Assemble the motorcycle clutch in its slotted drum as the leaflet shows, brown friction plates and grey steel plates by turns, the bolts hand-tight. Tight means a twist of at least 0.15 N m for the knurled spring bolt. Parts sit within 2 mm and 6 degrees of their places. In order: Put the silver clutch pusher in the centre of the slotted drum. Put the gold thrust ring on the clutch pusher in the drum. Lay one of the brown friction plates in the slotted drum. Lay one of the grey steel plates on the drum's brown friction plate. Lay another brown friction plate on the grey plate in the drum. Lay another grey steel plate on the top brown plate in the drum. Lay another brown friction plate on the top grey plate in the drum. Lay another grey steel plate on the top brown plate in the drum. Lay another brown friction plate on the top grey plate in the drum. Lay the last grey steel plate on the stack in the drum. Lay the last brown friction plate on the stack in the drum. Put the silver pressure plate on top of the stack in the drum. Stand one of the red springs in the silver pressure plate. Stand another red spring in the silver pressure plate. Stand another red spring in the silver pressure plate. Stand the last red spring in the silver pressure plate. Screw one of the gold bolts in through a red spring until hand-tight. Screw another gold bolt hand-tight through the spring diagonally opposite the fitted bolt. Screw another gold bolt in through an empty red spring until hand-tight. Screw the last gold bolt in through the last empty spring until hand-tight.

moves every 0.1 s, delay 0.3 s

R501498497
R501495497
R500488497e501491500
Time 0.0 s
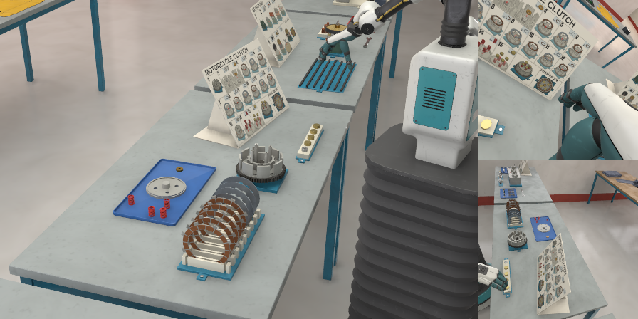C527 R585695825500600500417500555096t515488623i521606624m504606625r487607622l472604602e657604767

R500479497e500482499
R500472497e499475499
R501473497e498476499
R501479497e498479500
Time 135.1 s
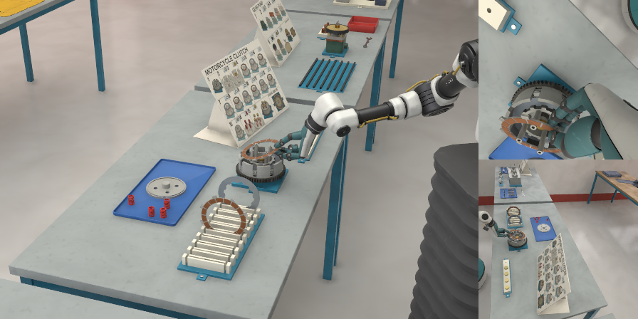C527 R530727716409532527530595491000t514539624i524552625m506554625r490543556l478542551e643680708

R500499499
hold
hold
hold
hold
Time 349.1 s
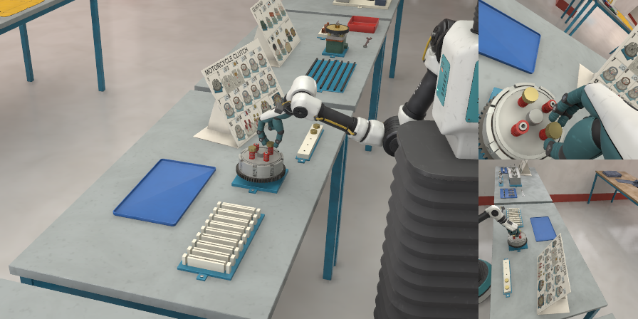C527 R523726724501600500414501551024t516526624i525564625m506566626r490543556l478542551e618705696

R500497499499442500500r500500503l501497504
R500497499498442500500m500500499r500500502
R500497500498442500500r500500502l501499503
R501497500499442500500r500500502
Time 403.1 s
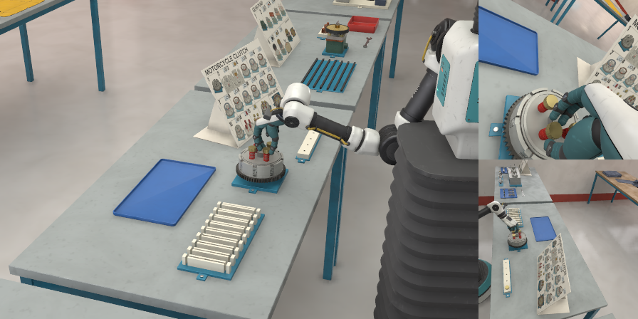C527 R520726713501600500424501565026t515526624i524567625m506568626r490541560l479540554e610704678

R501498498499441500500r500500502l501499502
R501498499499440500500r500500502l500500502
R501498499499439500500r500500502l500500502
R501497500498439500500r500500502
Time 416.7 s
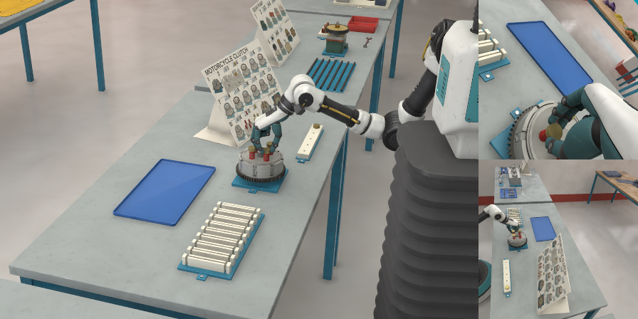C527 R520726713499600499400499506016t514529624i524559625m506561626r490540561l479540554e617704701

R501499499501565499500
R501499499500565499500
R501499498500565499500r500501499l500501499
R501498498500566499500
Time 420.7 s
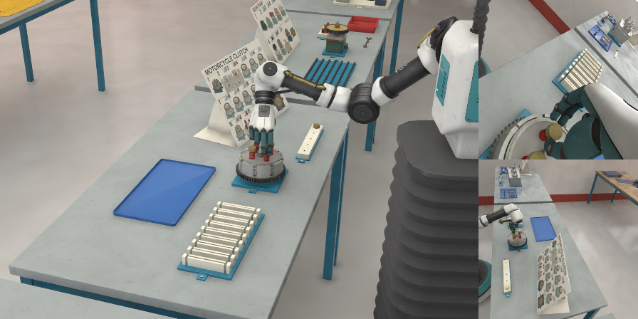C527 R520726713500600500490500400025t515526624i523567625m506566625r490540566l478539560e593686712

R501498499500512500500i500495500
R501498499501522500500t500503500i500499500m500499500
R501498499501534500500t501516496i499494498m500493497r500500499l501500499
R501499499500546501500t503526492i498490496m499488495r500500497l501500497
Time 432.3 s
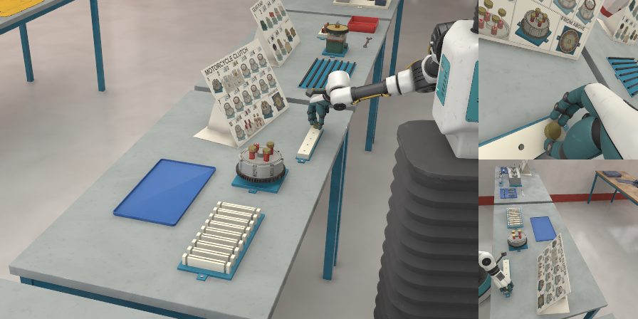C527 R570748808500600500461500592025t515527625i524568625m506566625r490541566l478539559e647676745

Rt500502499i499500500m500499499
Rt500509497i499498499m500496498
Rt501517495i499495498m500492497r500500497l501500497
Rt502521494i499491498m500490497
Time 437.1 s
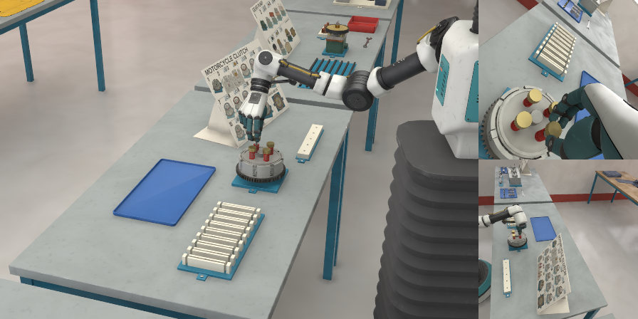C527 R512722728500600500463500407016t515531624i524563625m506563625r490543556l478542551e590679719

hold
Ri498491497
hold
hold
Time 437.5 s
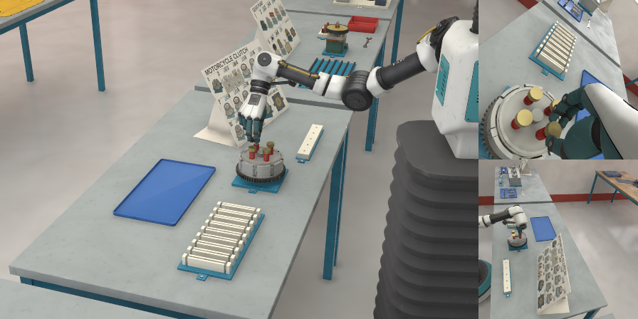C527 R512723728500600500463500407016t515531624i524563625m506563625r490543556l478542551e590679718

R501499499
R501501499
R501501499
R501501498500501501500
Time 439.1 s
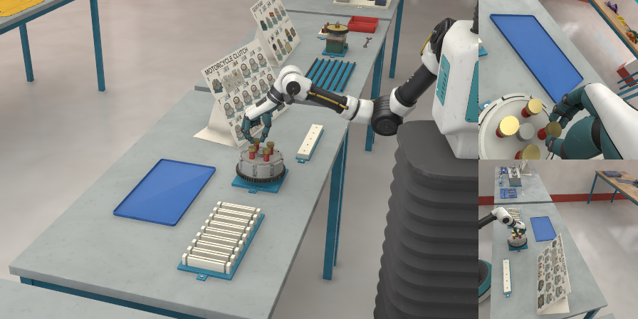C527 R513725728500600499400500502016t515531624i524563625m505562625r490543556l478542551e611697713

R501499499501560499500
R501499498501560499500
R501499498501560499500
R501499498501559499500
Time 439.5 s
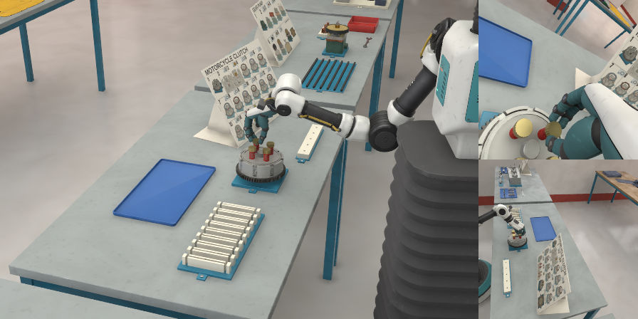C527 R513725727499600499432500573016t515531624i524563625m505562625r490543556l478542551e606701694

R501499498501559499500
R501499498500557499500
R501499498500550500500
R501499498500541500500
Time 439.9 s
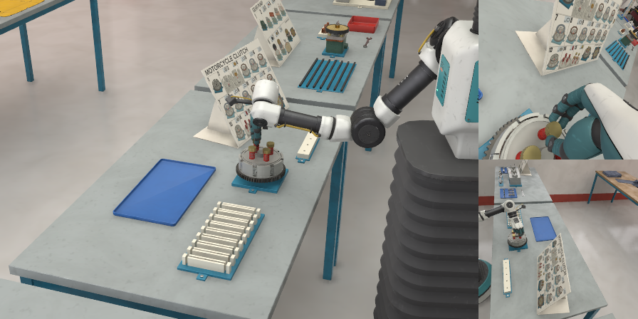C527 R512725727499600500505500600016t515531624i524563625m505562625r490543556l478542551e591693684

R501499498500534500500
R501498498500530500500
R501498498500520500500
hold
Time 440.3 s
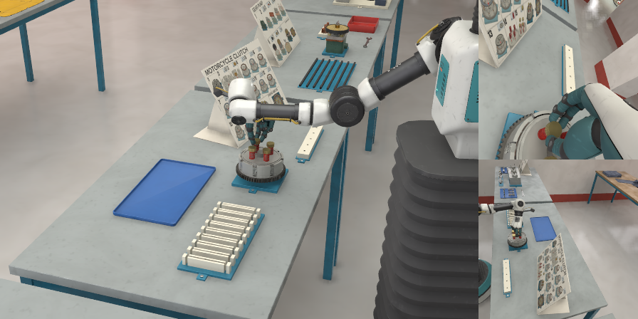C527 R512725727500600500564500577016t515531624i524563625m505562625r490543556l478542551e575677685

hold
Rt500517495i498490497m501491497
hold
R502499499t500509498i499495499m500495499
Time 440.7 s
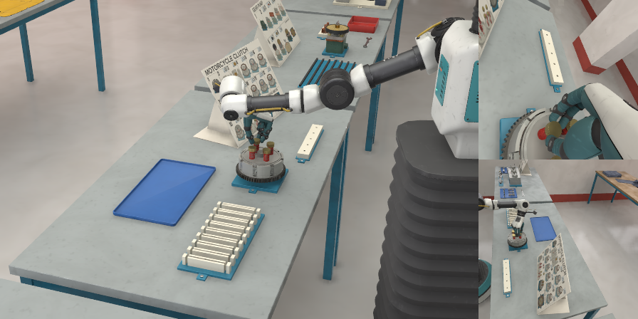C527 R512725727500600500580500560016t515531624i524563625m505562625r490543556l478542551e567665686

R502499499500497500500t500500499i500499500m499500500
R502499499500491500500t500498500i500502500m499502500
R501499499500483500500t500497500i500503500m499503500
R501499500500472501500
R501498500500461501500
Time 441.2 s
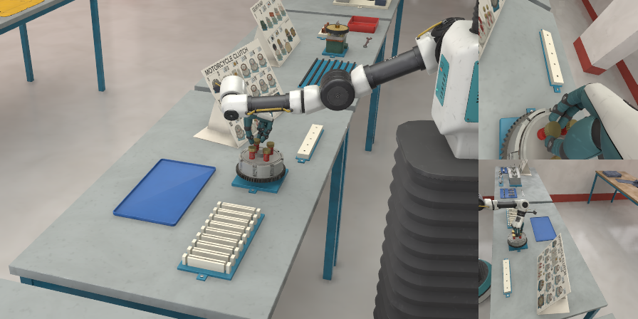C527 R512725727500600500579500562019t516530624i525564625m506563626r490543556l478542551e568666687

R502498500500453500500i500499500
R501498499501446500500i499500500m501501500r500500503l500499501
R501498499501442500500t500499500r500499504l501498505
R501498499501439500500r500498507l500499504
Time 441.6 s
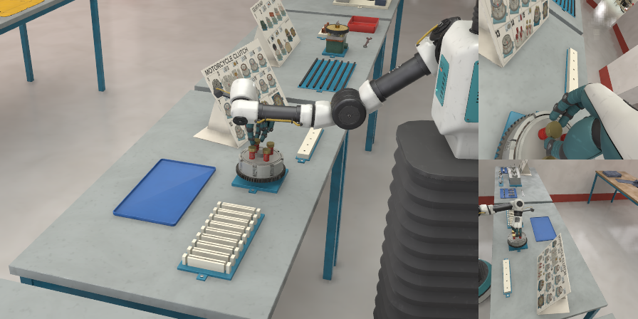C527 R512725727500600499547501588023t516528624i524566625m505566626r490543556l478542551e576679685

R501498500500438500500i500501500l500499503
R501499499500438500500r500501503l500500502
R500498499500438501500r500500502
R500498498500438501500r500500502l501500502
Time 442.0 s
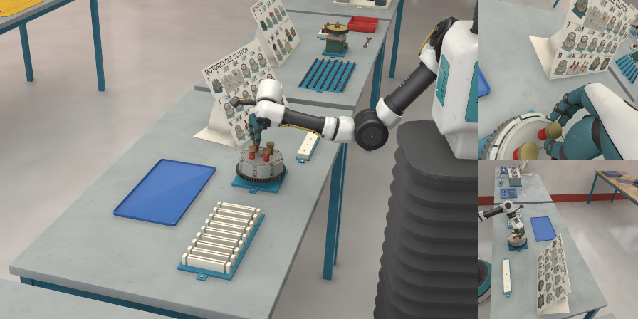C527 R512725727500600500471500596025t515527624i523566625m506566626r490541561l478540555e593695684

R500498498500439501500r500499503
R501498498499441500500r500500502l500500502
R501498499499441500500r500499501
R501498499499441500500
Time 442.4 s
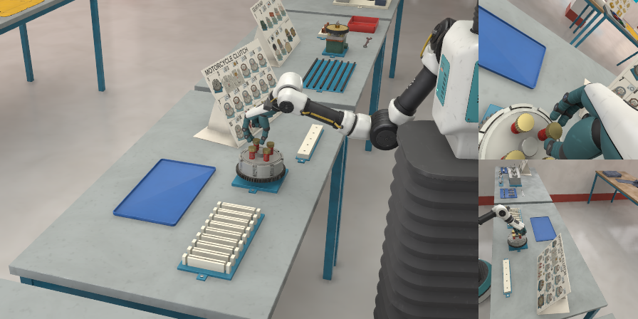C527 R512725727500600501410500543025t515527624i524567625m506567626r490541564l479540557e607701697

R501498499499442500500
R501497499498444500500l501499501
R501497500498444499500
R501497500499447499500
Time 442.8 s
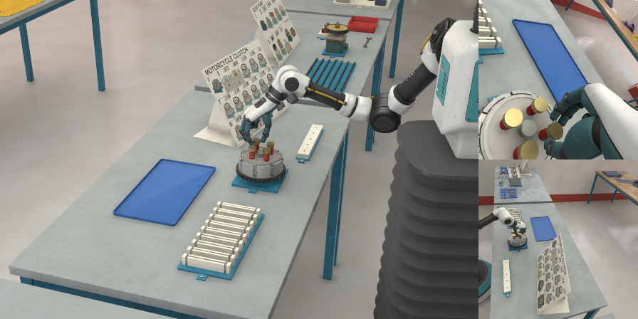C527 R512725727500600502406501465025t515527624i524567625m506567626r490540566l478540559e610695714

R500497499499452500500
R501497499499458500500
R502496498499465500500
R502496498500478500500
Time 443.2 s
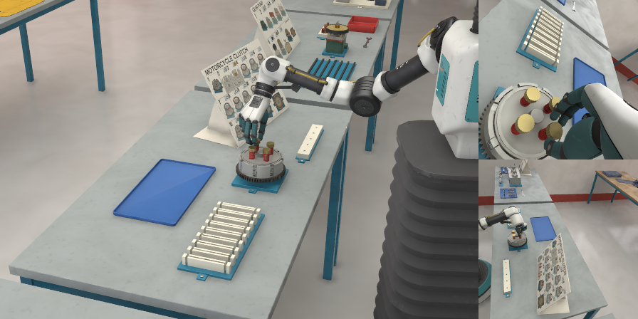C527 R512725727500600501453501412025t515527624i524567625m506567626r490540566l479539560e596684719

hold
hold
Rt499501500
hold
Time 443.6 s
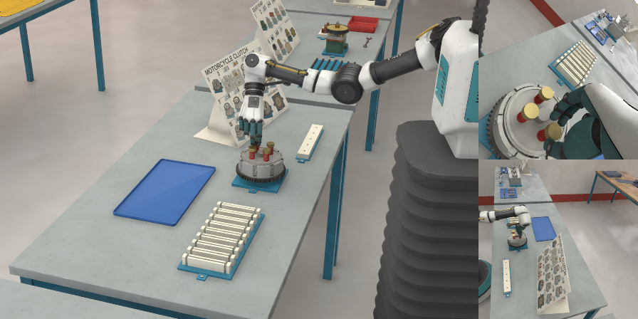C527 R512725727499600500492500400026t516526625i524567625m506567626r490540566l479539560e581672715

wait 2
R502498498
hold
R502498498
hold
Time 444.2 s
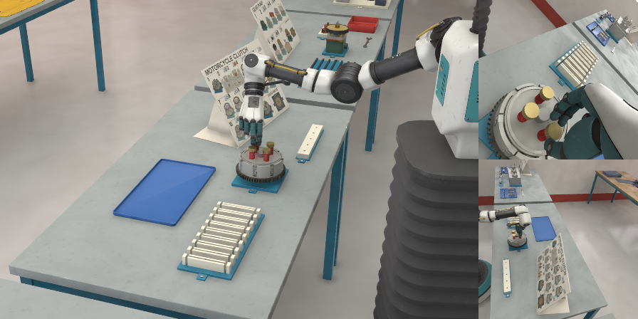C527 R512725727500600500492500400025t515526625i524567625m506567626r490540566l479539560e580671715

hold
R501498498500501500500i500495500m500494500
R501498499500502500500
R501498499500505500500i500495500m500494500
R501498499500508500500i500495500m500494500
R501498499500516500500i500495500m500499499
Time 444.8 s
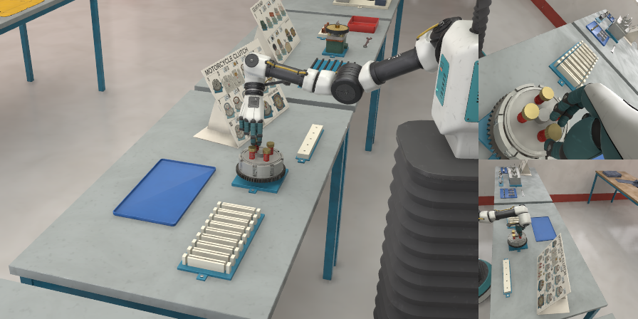C527 R512725727500600500491500400023t515526625i524565625m506564626r490540566l479539560e581672715

R501499499500526500500i500495500
R501499500501538500500t501510498i499498499m500495498r500501499l500500499
R501499499500548500500t502518495i498495497m500490496r500500497l500500498
R501498499500554501500t503524492i498491496m499487495l501500497
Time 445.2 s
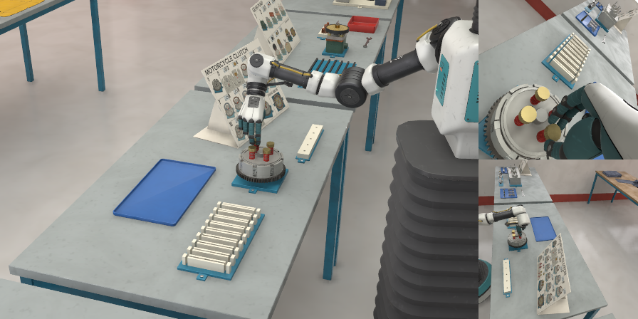C527 R512725727500600500475500403020t514525625i524560626m506561626r490540566l479539560e584675716

R501498498500556501500t503522493r500500497
R501498498500557501500r500500497l501501497
R500498498500559501500i498490496m500487494r500500497
R500498498500559500500r500500497l500500498
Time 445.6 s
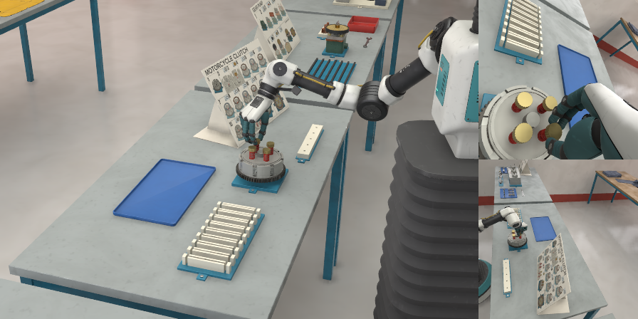C527 R512725727501600501422501437017t514529624i524560625m506561626r490540564l479539557e601688720

R501498498501559500500t504521493r500500497l500500498
R501498498501560500500
R501498498501561500500r500501497l500501498
R501498498501561500500
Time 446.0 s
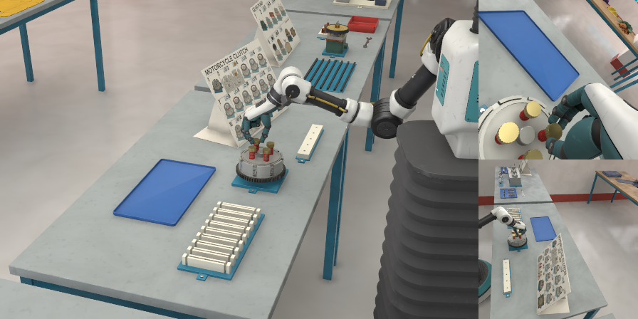C527 R512725727500600499401500510016t513529624i524560625m506561626r490540560l479539555e611698710

R501498498501560499500
R501498498500559499500r499501499l500501499
R501498498500560499500
R501498497501560499500
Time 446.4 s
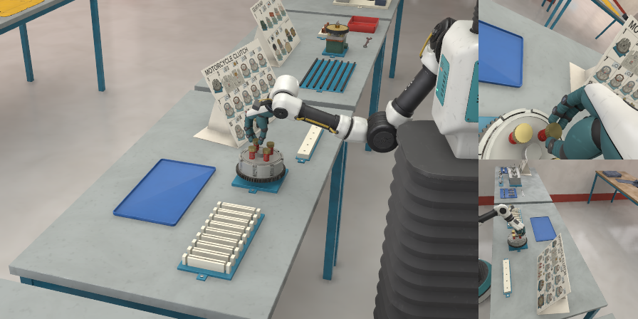C527 R512725728499600500439500580016t514529624i524560625m506561626r490541557l479540552e604700691

R501498497501559499500t503520494r500502499l500501499
R501498497500554499500
R501498498500547499500
R501498498499542499500
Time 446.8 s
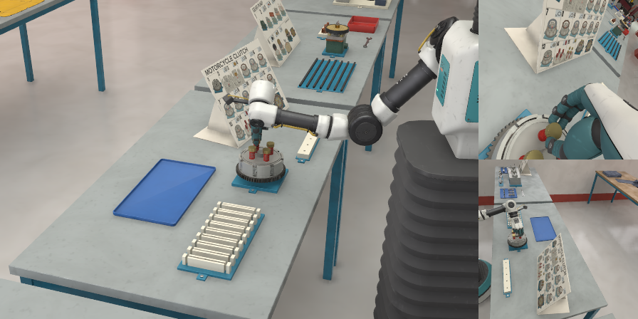C527 R512725728499600500515500599016t515529624i524560625m506560626r490541557l478541552e589691684

R501497497500530499500
R501497497500515499500
hold
R501497497499500500500
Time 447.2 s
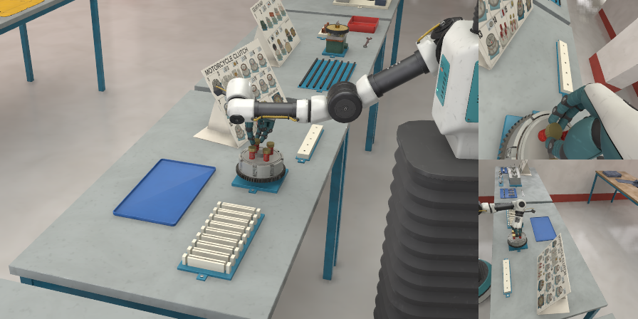C527 R512725728499600500570500571016t514529624i524560625m506560626r490543556l478542551e573674685

hold
hold
hold
R501498498500498500500t502514496i499493498m500492497
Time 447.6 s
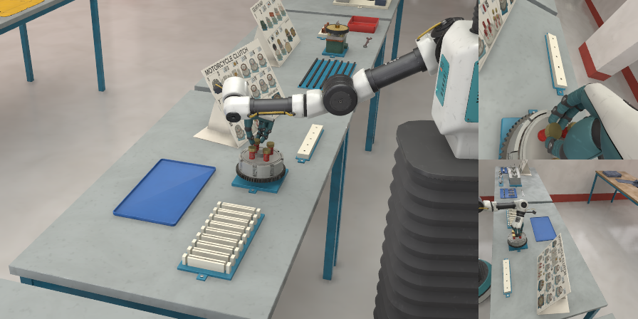C527 R512725728500600501575500566016t515529624i524560625m506560626r490543556l478542551e570669686

R500498498500495500500t500503499i500498499m500498499
R500497497500488499500t500498500i500502500m500501500
R500498498500478499500t500496500i500504500m500503500
R500498498500465500500m500503500
R500498498500454500500
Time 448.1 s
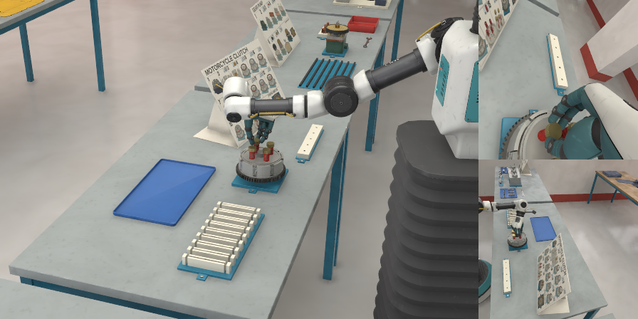C527 R512725728500600501574500568017t515529624i524561625m506561626r490543556l478542551e570671686

R501498498500447500500t499500500
R501498499500442500500t500501500m500500499
R501498499500440500500
R501498499501439500500
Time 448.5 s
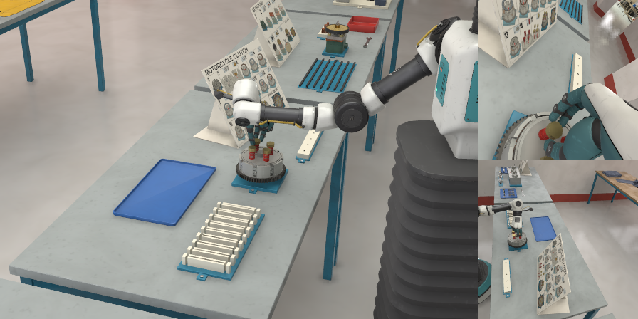C527 R512725727500600500539500592025t515525624i524565625m506565626r490543556l478542551e580683684

R501498498501440500500
R501498499500439500500
R501498499499439500500i500501500m500502500r500499502l500499501
R501498499499439501500r500500503l500500502
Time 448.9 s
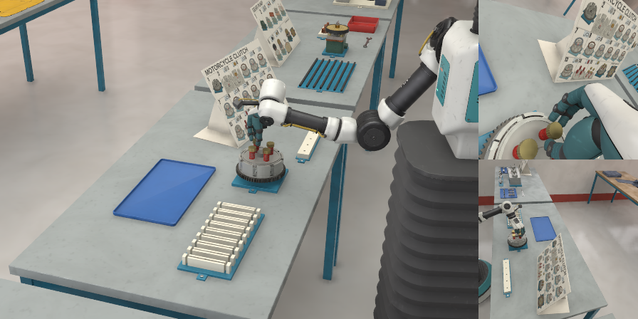C527 R512725727500600500462500593024t515526624i524565625m506566625r490543556l478542551e597697686

R501498498499439501500i499502500r500499504l501498505
R501498498499441500500r500497504l501499503
R501498498499442500500m501500500r500497504l501498505
R501498499499443500500r500498504l500499504
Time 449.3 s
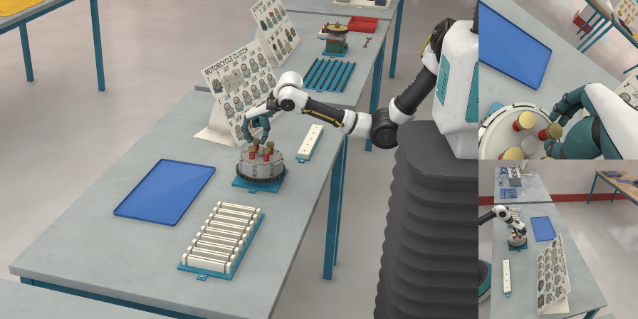C527 R512725727501600501406500535025t515526624i524565625m506567625r490542557l478541552e609700701

R501498500499442500500r500500502l500499504
R501497500499442499500r500500502
R501497499499446499500r500500502
R501497499499453499500
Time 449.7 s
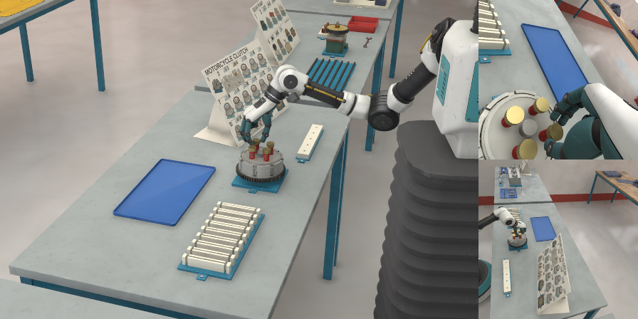C527 R512725727500600501409501458026t515526624i523567625m506567625r490539563l479539557e608693717

R501497499499458500500r500501501
R502496499499465500500r500501501
R502496498499479500500
R502497498
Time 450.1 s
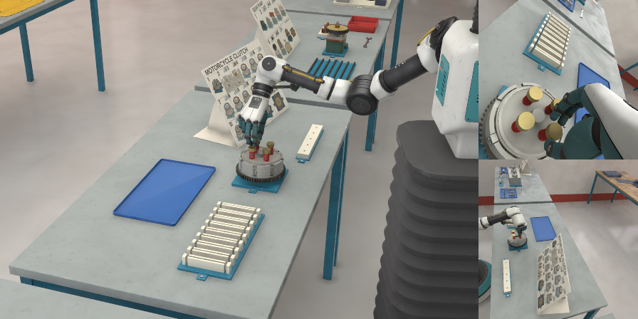C527 R512725727500600501460501408026t515526624i523567625m507567625r490539565l478539559e591681718

Rt500501500
hold
Rt500502500i500499500m500498500
Rt500505500i500496500m500495500
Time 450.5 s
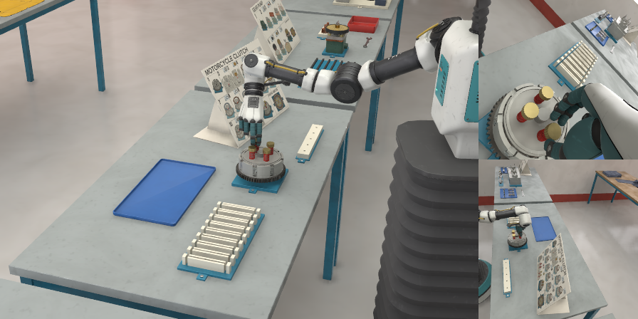C527 R512725727500600500491500400026t515526624i523567625m507567625r490540566l478539559e580671715

R502498499501501500500t500499500
R502498499501504500500t500499500i500496500m500495500
R502498499500506500500i500496500m500495500
R501498499500514500500i500496500m499500500
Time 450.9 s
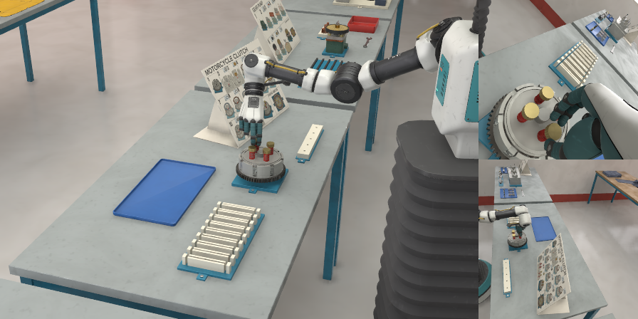C527 R512725727500600500491500400024t515526624i523566625m507565625r490540566l478539559e580671715

R501499499500523500500i500496500m500501499
R502499500500535500500t501504500i500499500m500497499
R501498499500545500500t501512498i499496499m500493498r500500498l501500499
R501498499500552501500t502519495i498492497m499489497r500500497l501500497
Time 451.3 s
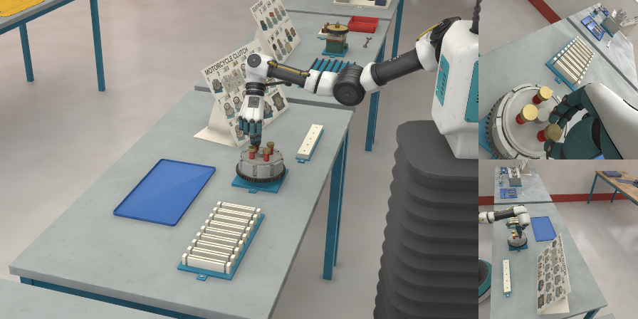C527 R512725727500600500482500402021t515525624i524561625m507561626r490540566l478539559e583675716

R500499499500556501500t502521493i498490496m499487494
R500499499500557501500t502522493i498489496m499486494r500500497
R500498499500558501500r500500497l501501498
R500498499501559500500l501501498
